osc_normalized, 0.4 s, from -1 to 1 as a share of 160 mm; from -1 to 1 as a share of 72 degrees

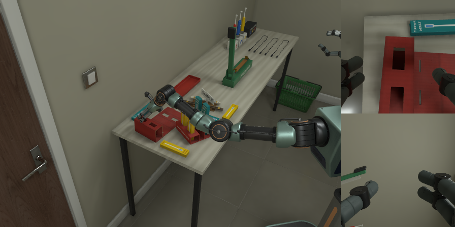R 486 -66 531, 63 73 25, -15 -20 97, 50, tips 0 -34 146, 12 33 146, -12 33 147. L 556 810 145, 44 38 -82, 66 -75 0, 87, tips 0 53 146, 12 -52 147, -12 -51 147. Base. Camera -714 908 1130, 78 -14 -61, -18 -98 0

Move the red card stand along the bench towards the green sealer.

[0.002, 0.000, -0.001, 0.000, 0.000, 0.000, 0.21, 0.000, 0.000, 0.000, 0.000, 0.000, 0.000, 0.000, 0.000, 0.000, 0.033, 0.016, 0.004, 0.007, -0.018, -0.007, -0.39, 0.000, 0.000, 0.000, 0.000, 0.000, 0.000, 0.000, 0.000, 0.000, 0.000, 0.000, 0.000]
